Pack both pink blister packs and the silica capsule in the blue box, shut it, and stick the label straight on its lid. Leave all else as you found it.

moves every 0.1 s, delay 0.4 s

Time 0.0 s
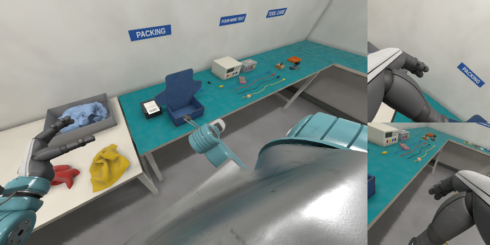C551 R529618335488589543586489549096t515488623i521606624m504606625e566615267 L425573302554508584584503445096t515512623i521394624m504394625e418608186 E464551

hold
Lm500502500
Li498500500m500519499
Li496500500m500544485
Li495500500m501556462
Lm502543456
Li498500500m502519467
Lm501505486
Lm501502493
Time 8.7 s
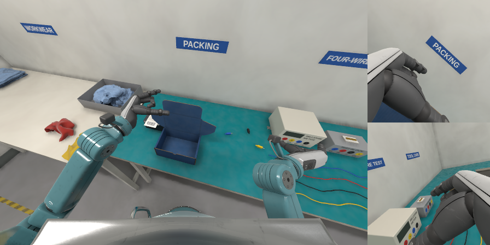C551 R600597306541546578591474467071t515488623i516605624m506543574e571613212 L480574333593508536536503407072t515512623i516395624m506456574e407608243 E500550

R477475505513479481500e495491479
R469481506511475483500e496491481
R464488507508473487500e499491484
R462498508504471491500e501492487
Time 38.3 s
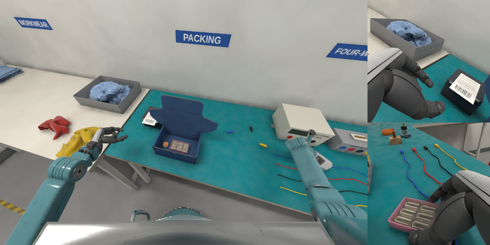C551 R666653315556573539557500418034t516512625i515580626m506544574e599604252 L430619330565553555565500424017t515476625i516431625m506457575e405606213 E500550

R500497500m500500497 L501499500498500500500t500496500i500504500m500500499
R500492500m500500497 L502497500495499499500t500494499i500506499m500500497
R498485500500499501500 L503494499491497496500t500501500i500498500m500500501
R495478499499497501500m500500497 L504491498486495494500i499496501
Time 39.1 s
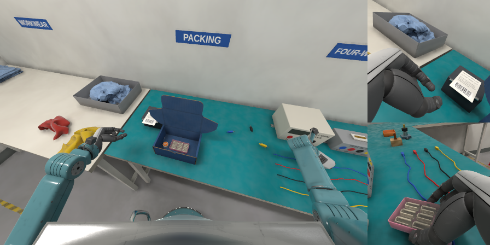C551 R666649315556573540558500418033t515513624i515579625m506544567e599604250 L431618330565555553566493426004t516467623i516440624m506457572e406607215 E500550

R445481492494474506500m500501498e505498462 L507487498474492490500
R441483493494474505500e504496467 L506487498474492490500e491488549
R440484494495474505500e503495473 L506487498474493490500e484480545
R439485495495474505500e503495479 L505487498475493490500e484477541
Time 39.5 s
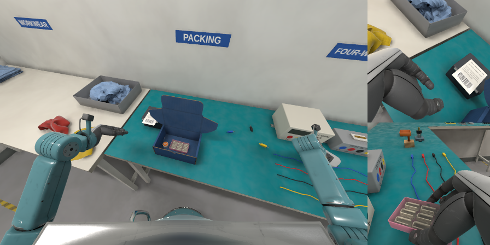C551 R653637313542578546574500432033t515513624i515579625m506544564e603604239 L434612329569561540570458443011t515471624i515434626m506457574e405608229 E500550

R439487497496475505500e503496486 L506487498475492490500e488477537
R438489499496475504500e502497493 L507487498475492490500e483472533
R437490502497476504500 L506487498475492490500e479467527
R437492504498476503500 L505487498475492490500e481467523
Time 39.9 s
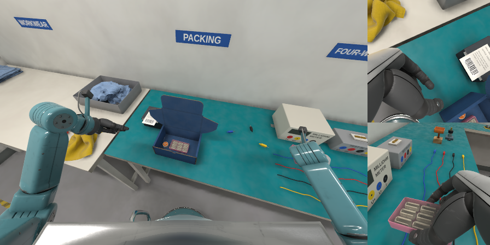C551 R631631310521584551592501460034t515513624i515579625m506545562e604602224 L436607327574562527568434468011t515472624i515434626m506457574e401604249 E500550

R437493506498476503500 L506487498475492490500e486471521
R437494508499476503500 L506487498475492489500e490475518
R437496510500477503500 L506488498475492489500e493478515
R437497512500477502500 L506488497475492489500e496481513
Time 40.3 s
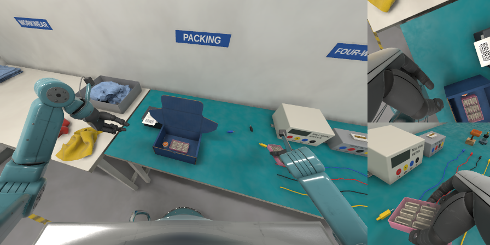C551 R600625309496587549600506499034t515513624i515579625m506545562e605602221 L440601326581557513557418507011t515472624i515434626m506457574e394592263 E500550

R437499514501477502500 L507489497476493490500e498484511
R437500516501478502500 L506490498479493491500e497486509
R437500517502478502500 L505491498483494493500e496488506
R437500517502477501500 L503494498488496495500e498492503
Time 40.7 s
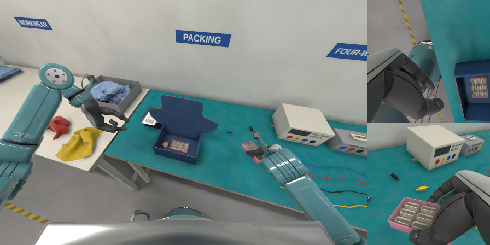C551 R577623311479587544596509528034t515513624i515579625m506545562e602604227 L442596325587548504543419540011t515472624i515434626m506457574e390581271 E500550

R437501518503477501500 L502496499494498497500e499496502
R437501518503477502500
R437502519504477502500 L500500500499500499500
R437502519505477501500e478499526
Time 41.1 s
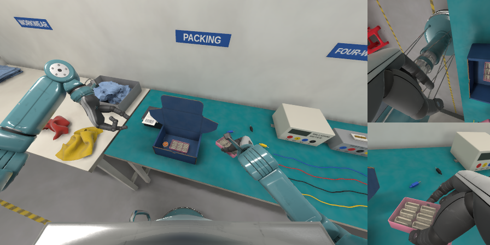C551 R546623318463586535579509560034t515513624i515579625m506545562e594609238 L445590323593536500526432569011t515472624i515434626m506457574e388575275 E500550

R440502518506478501500e480497526
R445502517506479502500e482496525
R456502515505483502500 L500501500
R469501511503488501500
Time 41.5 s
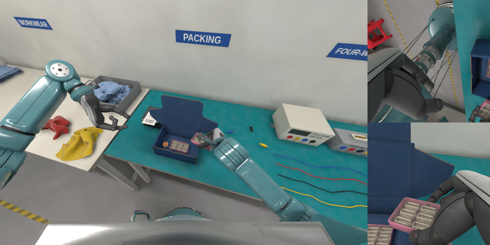C551 R523623324453585526558507581034t515513624i515579625m506545562e583611250 L446590323594534500524435572011t515472624i515434626m506457574e388574275 E500550

R481501506502493501500
R492500503501497501500
hold
hold
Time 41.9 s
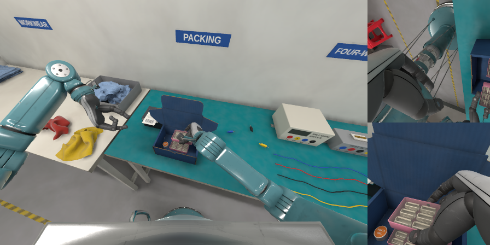C551 R498624331446582517530501595034t515513624i515579625m506545562e575610260 L446590323594534500524435572011t515472624i515434626m506457574e388574275 E500550

hold
R500506500
R500513500
R500522500
R500529500
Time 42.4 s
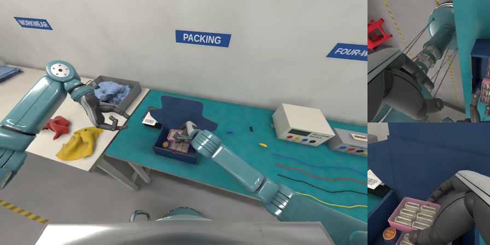C551 R495624332445582515526500597034t515513624i515579625m506545562e573610262 L445590323594534500524435572011t515472624i515434626m506457574e388574275 E500550

R499534500
R499534500e500503492
R500528500e500502495
R501521500e500501496
